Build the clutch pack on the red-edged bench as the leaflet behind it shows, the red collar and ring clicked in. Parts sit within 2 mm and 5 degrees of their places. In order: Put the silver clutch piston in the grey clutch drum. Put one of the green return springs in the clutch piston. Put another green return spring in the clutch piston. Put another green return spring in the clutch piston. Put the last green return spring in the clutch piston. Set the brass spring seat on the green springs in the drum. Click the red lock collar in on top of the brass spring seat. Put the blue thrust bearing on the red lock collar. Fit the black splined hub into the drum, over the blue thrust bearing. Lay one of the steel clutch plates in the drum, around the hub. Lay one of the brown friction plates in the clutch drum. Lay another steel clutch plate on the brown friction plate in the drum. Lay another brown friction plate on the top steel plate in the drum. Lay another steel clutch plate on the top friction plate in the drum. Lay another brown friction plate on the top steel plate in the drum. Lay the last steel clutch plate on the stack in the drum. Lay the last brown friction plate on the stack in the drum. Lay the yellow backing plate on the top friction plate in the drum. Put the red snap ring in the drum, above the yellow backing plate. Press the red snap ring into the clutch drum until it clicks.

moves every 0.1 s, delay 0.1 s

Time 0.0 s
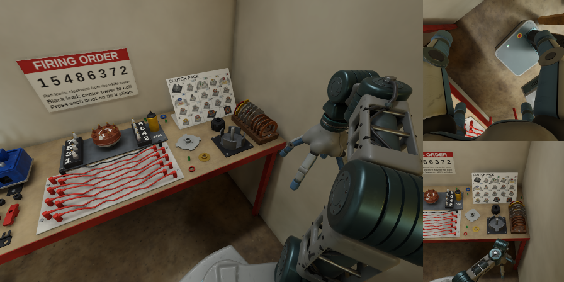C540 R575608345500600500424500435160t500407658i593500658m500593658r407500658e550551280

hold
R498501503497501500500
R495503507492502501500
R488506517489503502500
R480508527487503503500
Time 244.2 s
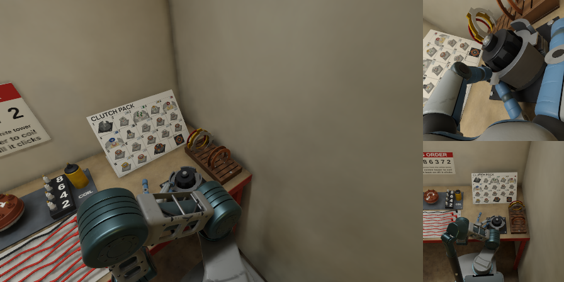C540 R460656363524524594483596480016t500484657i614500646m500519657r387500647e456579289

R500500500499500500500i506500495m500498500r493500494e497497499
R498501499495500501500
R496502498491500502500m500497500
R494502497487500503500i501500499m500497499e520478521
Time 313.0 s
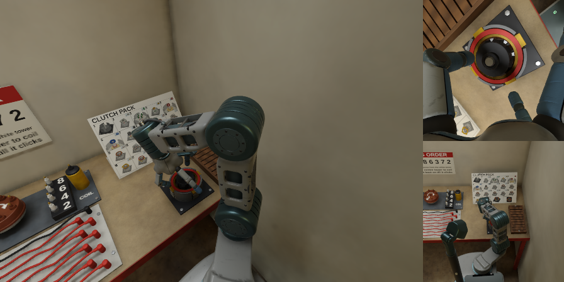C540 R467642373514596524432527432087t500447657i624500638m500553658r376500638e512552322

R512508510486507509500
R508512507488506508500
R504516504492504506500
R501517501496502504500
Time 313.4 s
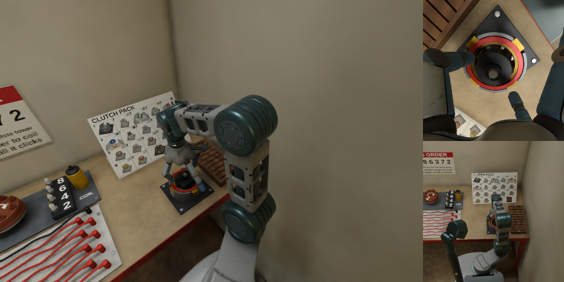C540 R472646376503600504423505436087t500447657i624500638m500553658r376500638e515553326

R500511499498501502500
hold
hold
hold
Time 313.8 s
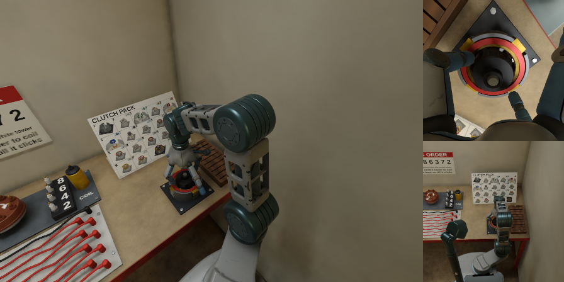C540 R472650377500600500422499438087t500447657i624500638m500553658r376500638e515553328

R500508500
R500514500
R500514501
R500510501
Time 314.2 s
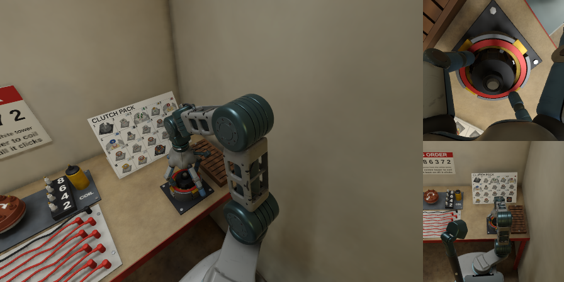C540 R472653377500600500422499438087t500447657i624500638m500553658r376500638e514554329

R501508500
R500510499
R500513499
R501515500
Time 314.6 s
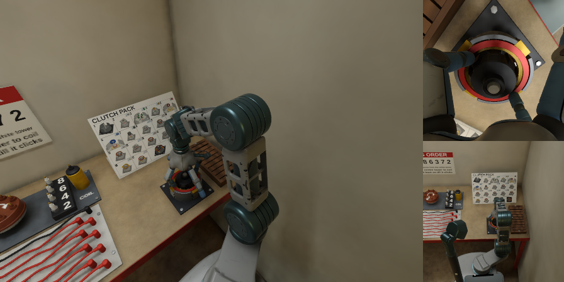C540 R472655377499600501422500438087t500447657i624500638m500553657r376500638e513554330

R501515500t500500501m500501501
hold
hold
R501505500
R501495500t500500502m500501502
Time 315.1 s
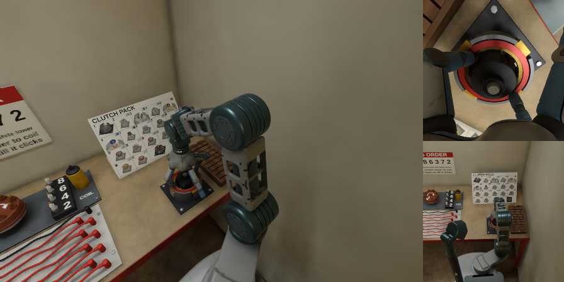C540 R472655377499600501422500438088t500447657i624500638m500553657r376500638e513554331

R500479499
R501463498500500500500
R503454491t500500499m500499499
R506453483m500499499
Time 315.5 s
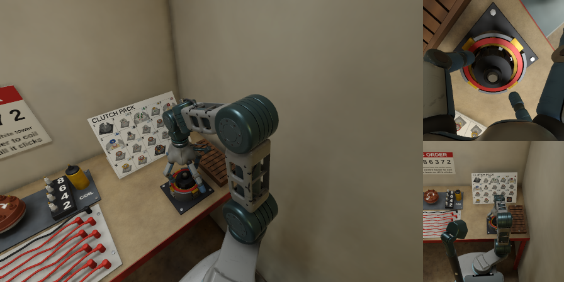C540 R472645376500600500422500438089t500446659i624500638m500554658r376500638e516553327

R510456473
R513463467e530498475
R512473470
R510482478
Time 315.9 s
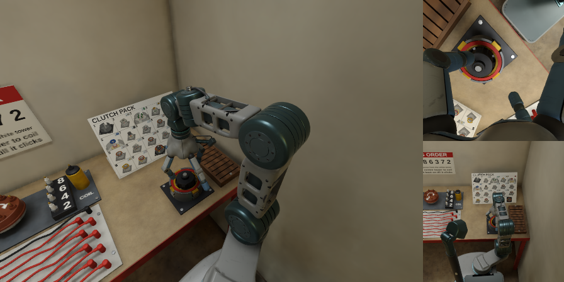C540 R477628365500600501422500438088t500447657i624500638m500553657r376500638e526551316

R504491488
hold
hold
hold
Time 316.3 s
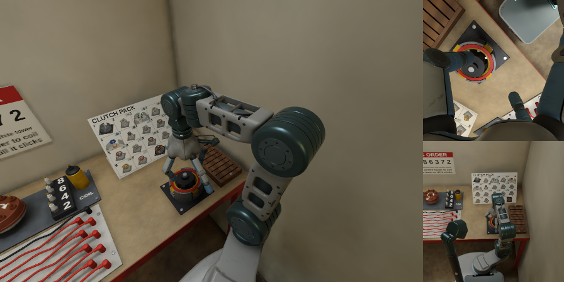C540 R478624360500600500422500438088t500446657i624500638m500553657r376500638e531552312

hold
hold
hold
hold
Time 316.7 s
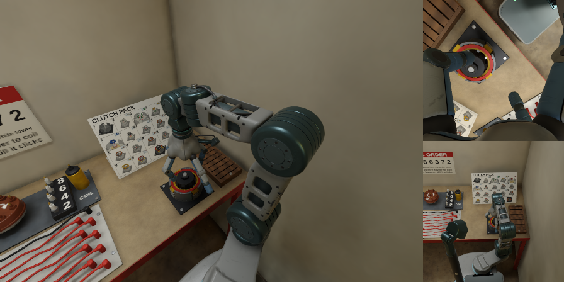C540 R478624360500600500422500438088t500446657i624500638m500553657r376500638e531552312

hold
hold
hold
hold
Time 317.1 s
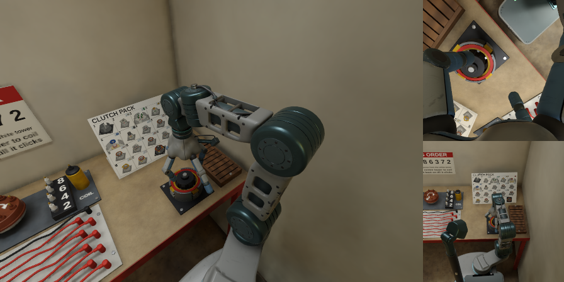C540 R478624360500600500422500438088t500446657i624500638m500553657r376500638e531552312

done
